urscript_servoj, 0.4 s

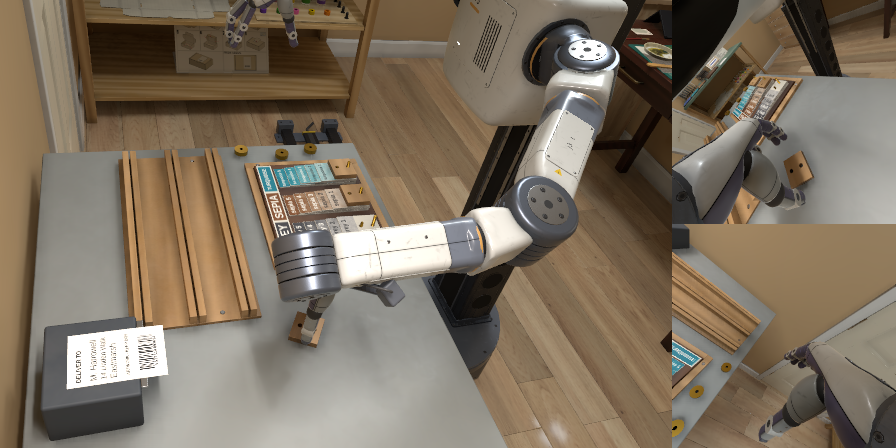R joints 93 41 -79 120 -118 92 -105, 520 -114 192, 0 0 -100, 100 0 0, 96, tips 15 -12 123, 21 106 124, 4 106 125, -13 107 122, -28 104 102. L joints 70 49 -62 50 105 -110 -116, 548 424 48, 0 0 -100, 49 87 0, 79, tips 15 0 124, 24 -93 125, 7 -93 125, -10 -40 66, -21 -39 60. Torso joints 637. Camera 799 936 731, -33 -67 -67, -94 29 17
servoj([1.6149, 0.7215, -1.3740, 2.0905, -2.0616, 1.6038, -1.8261]) # right
rq_move(0) # right
set_thumb([0.015, -0.012, 0.123]) # right
set_index([0.021, 0.106, 0.124]) # right
set_middle([0.004, 0.106, 0.125]) # right
set_ring([-0.013, 0.107, 0.122]) # right
set_little([-0.028, 0.104, 0.102]) # right
servoj([1.2249, 0.8630, -1.0785, 0.8687, 1.8306, -1.9190, -2.0227]) # left
rq_move(46) # left
set_thumb([0.015, 0.000, 0.124]) # left
set_index([0.024, -0.093, 0.125]) # left
set_middle([0.007, -0.093, 0.125]) # left
set_ring([-0.010, -0.040, 0.066]) # left
set_little([-0.021, -0.039, 0.060]) # left
set_torso([0.637])

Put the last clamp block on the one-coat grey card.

servoj([1.2086, 0.8535, -1.0814, 0.8548, 1.8198, -1.9059, -2.0474]) # left
rq_move(73) # left
set_thumb([0.015, -0.005, 0.124]) # left
set_index([0.024, -0.088, 0.125]) # left
set_middle([0.007, -0.088, 0.125]) # left
set_little([-0.021, -0.039, 0.059]) # left
